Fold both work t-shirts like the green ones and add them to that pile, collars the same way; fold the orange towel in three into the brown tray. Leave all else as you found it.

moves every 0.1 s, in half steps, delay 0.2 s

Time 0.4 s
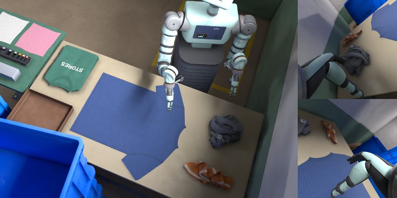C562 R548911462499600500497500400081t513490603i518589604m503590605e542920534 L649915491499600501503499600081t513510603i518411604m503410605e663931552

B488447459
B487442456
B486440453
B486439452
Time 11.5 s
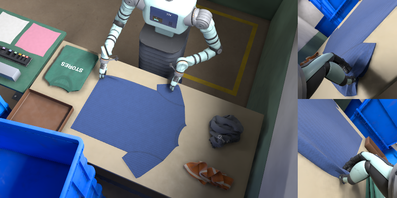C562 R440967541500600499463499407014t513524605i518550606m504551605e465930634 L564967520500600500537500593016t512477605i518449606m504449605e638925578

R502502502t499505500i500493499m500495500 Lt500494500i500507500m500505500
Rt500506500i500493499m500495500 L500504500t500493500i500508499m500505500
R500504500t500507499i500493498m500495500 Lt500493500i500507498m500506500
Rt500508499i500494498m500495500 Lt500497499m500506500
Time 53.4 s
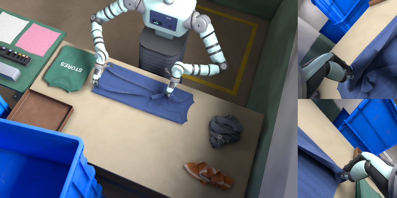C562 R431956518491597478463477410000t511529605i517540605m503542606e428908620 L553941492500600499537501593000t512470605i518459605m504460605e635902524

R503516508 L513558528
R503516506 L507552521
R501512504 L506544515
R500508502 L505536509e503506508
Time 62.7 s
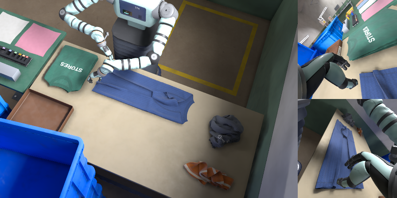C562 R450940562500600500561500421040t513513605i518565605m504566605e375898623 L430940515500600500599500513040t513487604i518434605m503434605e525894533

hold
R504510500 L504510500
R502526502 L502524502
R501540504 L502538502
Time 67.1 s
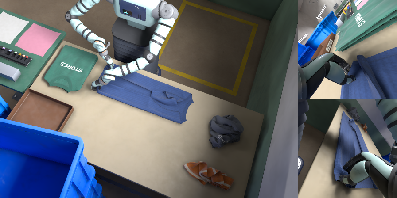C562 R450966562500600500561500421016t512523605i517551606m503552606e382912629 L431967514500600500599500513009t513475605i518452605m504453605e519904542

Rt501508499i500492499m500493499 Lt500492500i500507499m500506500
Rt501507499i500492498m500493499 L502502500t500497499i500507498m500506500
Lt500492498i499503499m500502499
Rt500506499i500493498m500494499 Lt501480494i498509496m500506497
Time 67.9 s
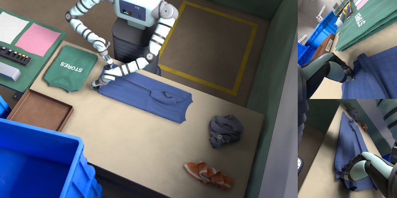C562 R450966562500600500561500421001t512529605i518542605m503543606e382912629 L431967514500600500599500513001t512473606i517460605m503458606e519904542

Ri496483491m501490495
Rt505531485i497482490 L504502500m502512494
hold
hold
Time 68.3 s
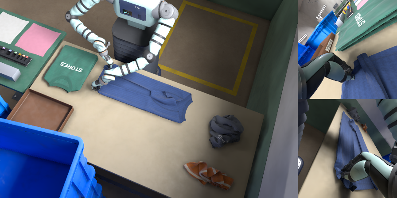C562 R450966562500600500561500421000t511531604i518540605m503540605e382912629 L431967514500600500599500513001t512472606i518459605m502458606e519904542

Lm501512493
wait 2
L502504500
hold
R500504500
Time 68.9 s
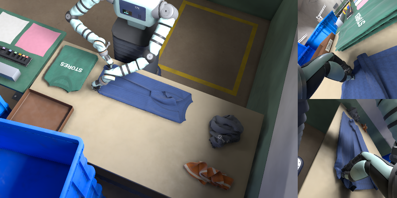C562 R450966562500600500561500421000t511532604i518541605m504540605e382912629 L431967514500600500599500513001t512472606i518459605m503458606e519904542

hold
R502502502 L502502500
hold
R500502500 L502504500
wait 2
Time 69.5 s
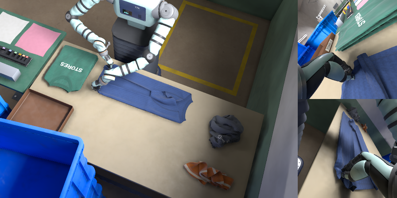C562 R450967562500600500561500421000t511532604i518541605m504540605e382912629 L431967514500600500599500513001t512472606i518459605m502458606e519904542

R502490500 L504492500
R504476500 L504478499
R506462501 L506462497
R508448501500498500500 L508446499
R512440501 L512438497
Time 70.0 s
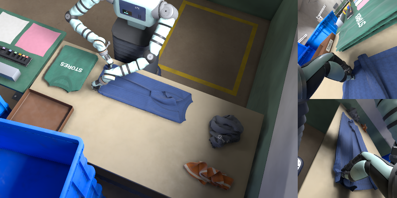C562 R450964562500600500561500421000t511532604i518541605m504540605e382911629 L431965514500600500599500514001t512472606i518459605m502458606e520904541

R514438500 L515436496500498500500
R517438494 L517436494
R521438493 L521438495500500500500
R525438491 L525440491
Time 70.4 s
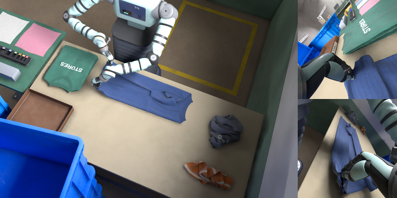C562 R452952562500600500562500421000t511532604i518541605m504540605e380907625 L433953513500600500599500514001t512472606i518459605m502458606e525900536

R531440490500500498500 L529440490
R536442488 L536440488
R538442489 L538442489
R536448488 L536448488
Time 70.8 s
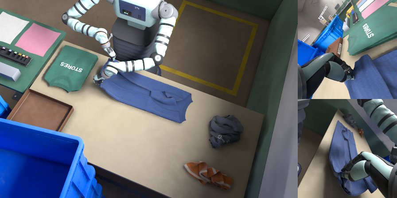C562 R458938560500600500562500421000t511532604i518541605m504540605e381902613 L439938510500600500599500514001t512472606i518459605m502458606e534894530

R536456488 L534456488
R529466490 L529466490
R521476493 L521474493
R510486497 L510486499
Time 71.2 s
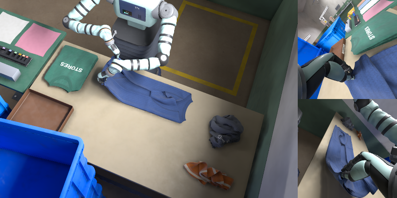C562 R465928557500600500562500421000t511532604i518541605m504540605e384898604 L445929508500600500599500514001t512472606i518459605m502458606e539891528

R504494502 L504494502
hold
hold
hold
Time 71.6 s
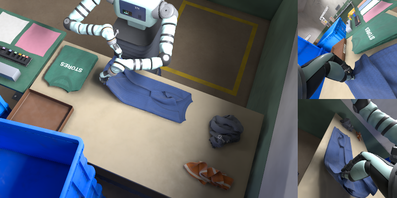C562 R468925556500600500562500421000t511532604i518541605m504540605e386897600 L448926507500600500599500514000t512472606i518459605m502458606e542889527

hold
R500498502
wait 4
B500505500
B500513500
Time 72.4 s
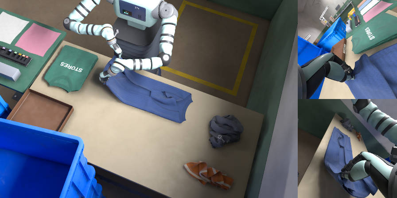C562 R468925556500600500562500421000t511532604i518541605m504540605e386897600 L448926507500600500599500514000t512472606i518459605m502458606e542889527

B500522500
B500531500
B500539500
R508498499 B499546501
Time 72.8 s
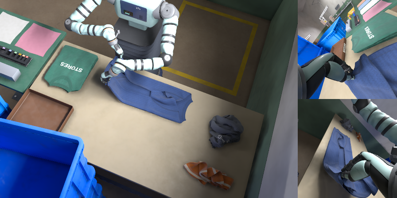C562 R473926554501600500562499421000t511532604i518541605m504540605e395897597 L454926505501600500599500514000t512472606i518459605m502458606e551889523

B499552501
B500558500
B500562500
B499566501
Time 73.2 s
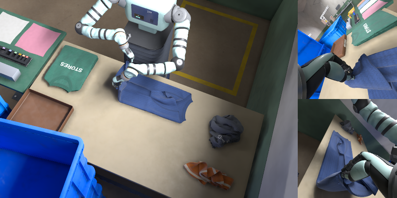C562 R491926547501600500562500422000t511532604i518541605m504540605e410897591 L472926497500600500599500514000t512472606i518459605m502458606e566889518

B499568501
B500568500
B500567500
B499565501
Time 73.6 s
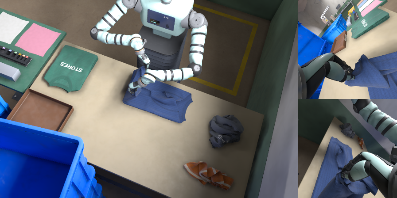C562 R518926536501600500562500422000t511532604i518541605m504540605e436897580 L499926487500600500599500515000t512472606i518459605m502458606e592889507

B499563501
B500559500
B500553500
B500546501
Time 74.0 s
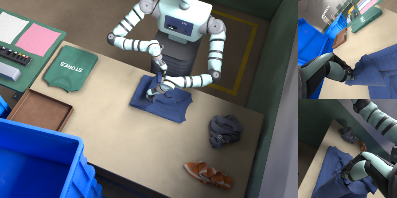C562 R546926525500600500562500422000t511532604i518541605m504540605e463897570 L526926476500600500599500515000t512472606i518459605m502458606e620889497

B500539501
B500531500
B499522500
B499514500
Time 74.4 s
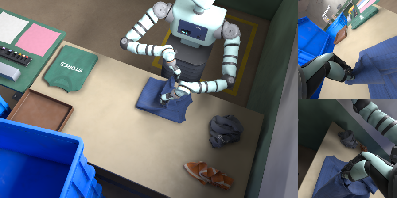C562 R566926517500600500562500422000t511532604i518541605m504540605e483897562 L547926468500600500599500515000t512472606i518459605m502458606e639889489

hold
hold
hold
hold
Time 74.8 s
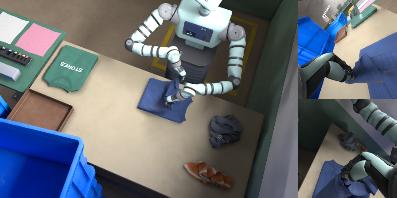C562 R572926515500600500562500422000t511532604i518541605m504540605e489897560 L553926466500600500599500515000t512472606i518459605m502458606e646889487

hold
hold
hold
hold
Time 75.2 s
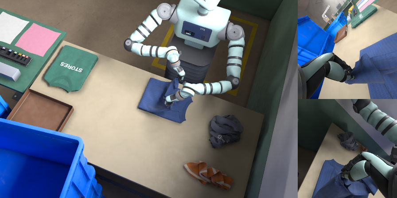C562 R571926515501600500562500422000t511532604i518541605m504540605e489897559 L552926466500600500599500515000t512472606i518459605m502458606e646889487

hold
hold
hold
hold
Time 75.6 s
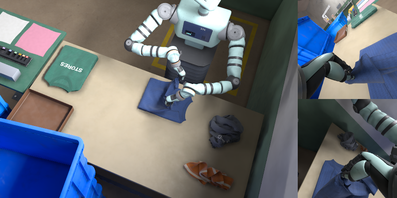C562 R571926515500600500562500422000t511532604i518541605m504540605e489897559 L552926466500600500599500515000t512472606i518459605m502458606e646889487

R508504499 L508504499
R515512496 L513512496
R521522493 L517520490
R525530491 L524528487
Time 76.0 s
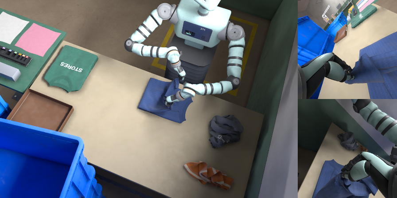C562 R572927515500600500562500422000t511532604i518541605m504540605e490897559 L553927466500600500599500515000t512472606i518459605m502458606e646889487

R528536489 L528536487
R529540490 L528540487
R528542489500502502500 L526544489500502500500
R526542489 L523544491
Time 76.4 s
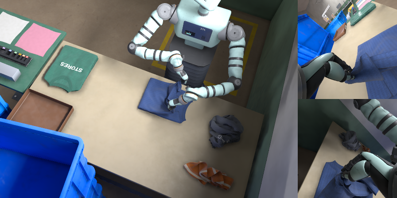C562 R579936512500600500562500422000t511532604i518541605m504540605e496904558 L559936462500600500599500515000t512472606i518459605m502458606e651894489

R523544491 L523544493
R521546493 L521544495
R519546494 L519546496
R517546494 L519546496
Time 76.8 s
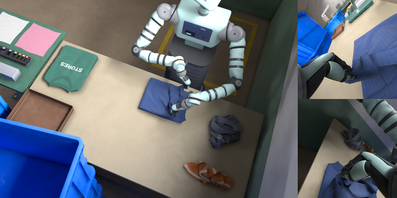C562 R584946509499600501562501421000t511532604i518541605m504540605e503910558 L564946460500600500599500514000t512472606i518459605m502458606e653899491

R513544494 L516544498
R511540495 L514538500
R508530497 L512530501
R506520499 L508520503
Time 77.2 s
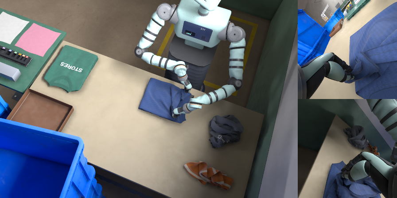C562 R587956508499600501562501421000t511532604i518541605m504540605e506914559 L567956459500600500599500514000t512472606i518459605m502458606e654903493

R502510500 L504510502
hold
R500496502
hold
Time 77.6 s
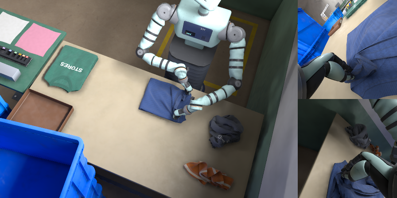C562 R588960507500600500562501421000t511532604i518541605m504540605e508916560 L568960459500600500599500514000t512472606i518459605m502458606e655905495

hold
hold
L500496504
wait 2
R500498502 Li497520489m502511493
Rt504519492i499491495m500499498 Lt503475490i498510495m501503497
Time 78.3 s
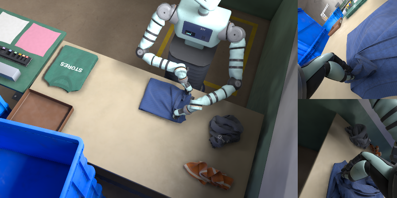C562 R588960507500600500562500421000t511532604i518541605m504540605e508916560 L568960459500600500599500514000t512472606i518459605m502458606e655905495

Rt502497499i500510501m500516501 Lt501499498i500490501m501489500
Rt501481500i500526501m500526501 Lt501516499i500477501m501476500
Rt501476500i499522500m500522500 Lt501520499i501476500m501477499
Ri500518499 Lt500519500i500481499m501484499
Rt500491500m500506500 Lt500509499m500493499
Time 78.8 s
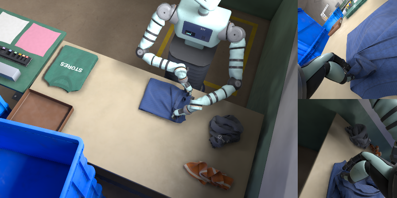C562 R588960507500600500562501421029t512520604i518560606m503561606e508916560 L568960459500600500599500514028t513481605i518441606m503439606e655905495

Rm500503500 Lt500503500i500497500m500498500
hold
hold
Lt500499500
hold
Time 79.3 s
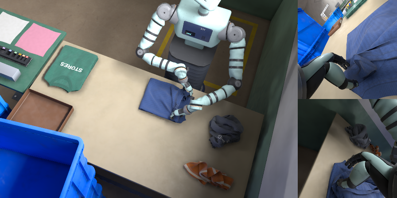C562 R588960507500600500562501421044t512511604i518568605m503567605e508916560 L568960459500600500599500514044t513489605i518432606m504432605e655905495

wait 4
R502486500500502500500 L502486502
R506474501498506500500 L506474501
R508464501498508500500 L508464499
R508458499500508500500 L508458497
R510452497500510498500 L510452497
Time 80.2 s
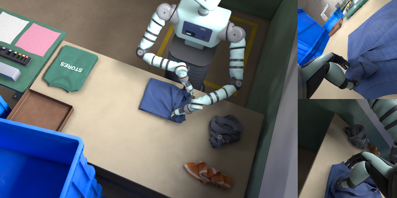C562 R588956507500600500559500419044t512511604i518568605m503567605e509916559 L569956459500600500599500514044t513489605i518432606m504432605e656904494

R510452499500512498500 L510450497
R506462501500514500500 L506462499
R502472500500516500500 L502474498
R502482500500520500500 L500482498
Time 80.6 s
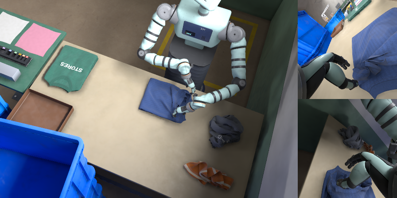C562 R590947506501600500552500415044t512511604i518568605m503567605e511915557 L571947458500600500599500514044t513489605i518432606m504432605e659900492

R500490500500524500500 L500488500
R498492500500526500500 L500490500500498500500
R498490502500528500500 L498492500
R498492502500528500500 L498492500500498500500
